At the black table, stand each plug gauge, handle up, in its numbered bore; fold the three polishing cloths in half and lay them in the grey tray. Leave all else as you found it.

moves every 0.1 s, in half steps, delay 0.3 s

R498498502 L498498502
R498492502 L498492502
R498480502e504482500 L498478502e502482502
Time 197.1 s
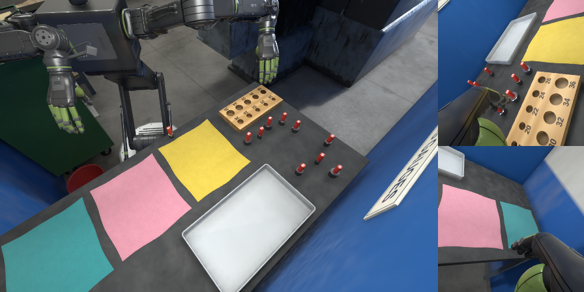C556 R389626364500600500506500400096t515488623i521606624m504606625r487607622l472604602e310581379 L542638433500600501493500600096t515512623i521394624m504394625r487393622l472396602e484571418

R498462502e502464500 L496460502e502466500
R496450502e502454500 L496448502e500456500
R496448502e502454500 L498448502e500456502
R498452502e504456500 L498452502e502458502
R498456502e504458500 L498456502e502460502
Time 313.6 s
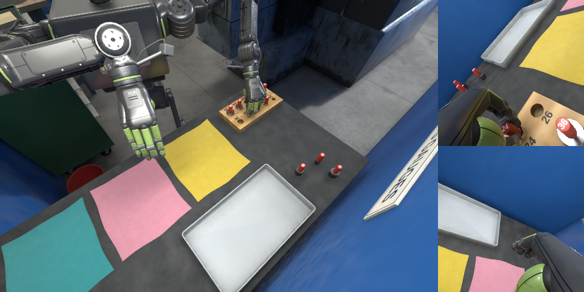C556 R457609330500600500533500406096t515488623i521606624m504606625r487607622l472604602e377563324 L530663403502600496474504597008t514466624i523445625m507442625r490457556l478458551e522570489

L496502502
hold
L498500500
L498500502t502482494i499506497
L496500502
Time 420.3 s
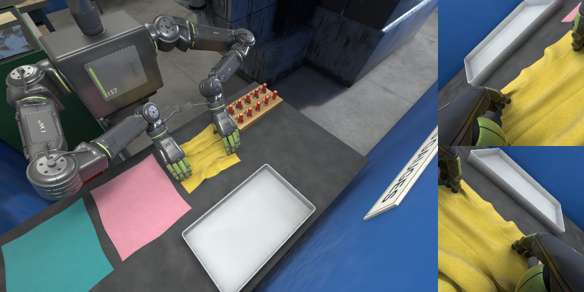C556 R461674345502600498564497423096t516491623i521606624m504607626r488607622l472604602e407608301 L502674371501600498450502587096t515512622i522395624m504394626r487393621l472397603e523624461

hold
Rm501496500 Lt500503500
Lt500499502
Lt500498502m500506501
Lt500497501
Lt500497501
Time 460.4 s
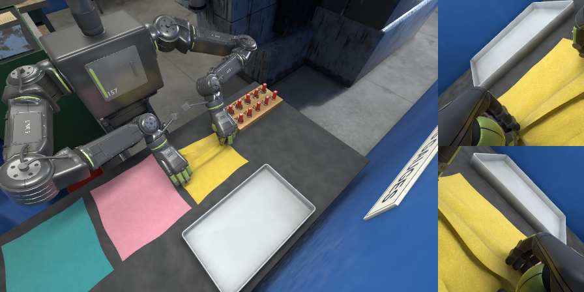C556 R464673334500600496575498434037t515520624i521573625m504573626r487574622l473576609e398603296 L501668366501600499444501583000t513459623i519449626m504445625r487453622l473451609e524626454

hold
R498498500
hold
R498500500
R498502500
R498504500
R498504500
hold
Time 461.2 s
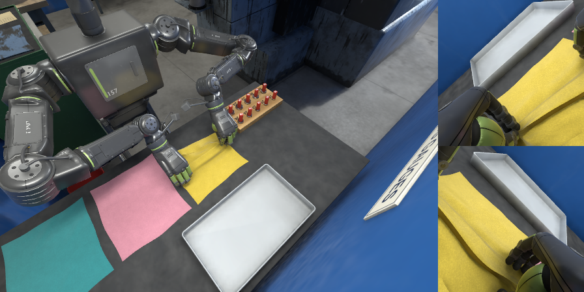C556 R464673334500600496575498434037t515520624i521573625m504573626r487574622l473576609e398603296 L501668366501600499444501583000t513459623i519449626m504445625r487453622l473451609e524626454

R496504500
Rt501501500
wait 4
R496502500
hold
hold
Rt501505500i500495500m500494500r500494500l500496500
hold
Ri500495500m500494499r500494500l500496500
R498504498t500505500i500495500m500494499r500494500l500496500
Rt500506500i500495500m500494500r500494500l500495500
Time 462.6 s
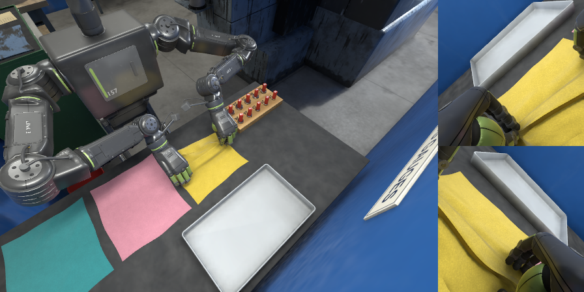C556 R464673334499600496575498434036t515521624i521572625m504572626r487573622l473575609e398604296 L501668366501600499444501583000t513459623i519449626m504445625r487453622l473451609e524626454

R498502498t501501500i500495500r500494500l500495500
Ri500495500m500495500r500494500l500494500
Ri500495500m500494500r500494500l500494500
Ri500495500r500494500l500494500
Ri500495500m500495500r500494500l500494500
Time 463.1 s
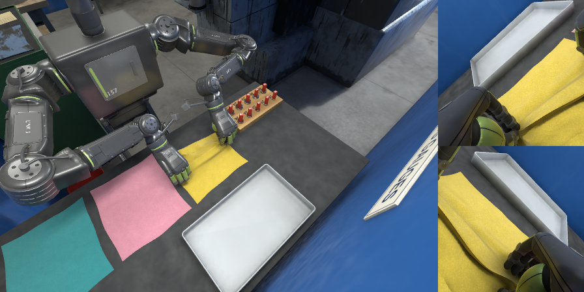C556 R464673334499600496575498434026t514522625i521563625m504562626r487562622l472567610e398604296 L501668366501600499444501583000t513459623i519449626m504445625r487453622l473451609e524626454

Ri500495500m500494500r500494499l500494500
Ri500494500m500494500r500494499l500494500
Ri500494500m500494500r500494500l500494500
Ri500493499m500495500l500494500
R496504500t500506499i500495498m500499499l501495500
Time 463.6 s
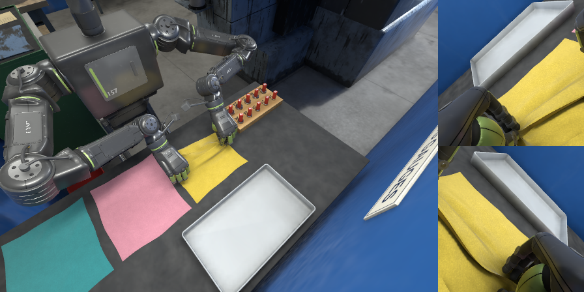C556 R464673334499600496575498434019t515521625i521556626m504554626r487553622l472558610e398604296 L501668366501600499444501583000t513459623i519449626m504445625r487453622l473451609e524626454

Rt501514498i499494498m501498499
Rt501521496i499493497m501496498
Rt502525494i499493497m501494498
R500502498
Rt502519495i499494497
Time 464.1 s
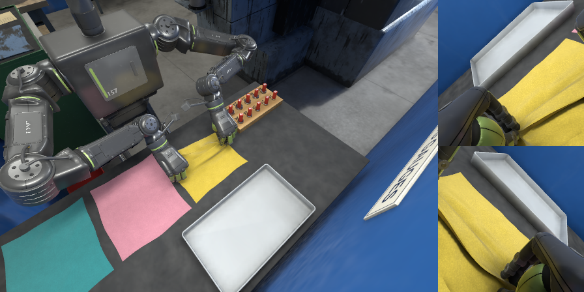C556 R464673334499600496575498434010t515522625i521546624m504548625r487547622l473550610e398604296 L501668366501600499444501583000t513459623i519449626m504445625r487453622l473451609e524626454

hold
R496502500t502519495i500493497
hold
hold
hold
